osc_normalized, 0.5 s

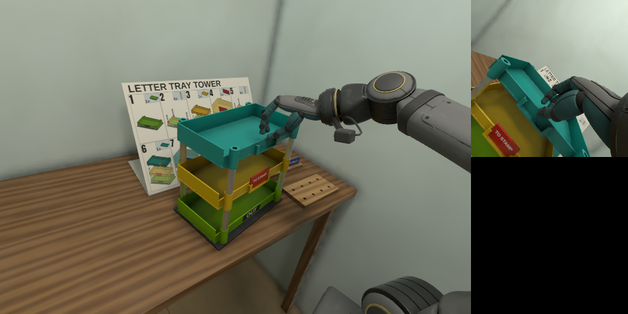R 400 -39 250, 46 7 -89, 87 15 47, 4, tips 14 30 105, 20 48 104, 4 46 103. Camera 172 360 450, 52 -68 -51, -75 -66 12

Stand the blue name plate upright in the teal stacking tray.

[0.055, -0.320, 0.249, -0.045, -0.041, -0.072, 0.36, -0.007, -0.063, -0.003, 0.000, 0.055, 0.002, 0.013, 0.070, 0.015]
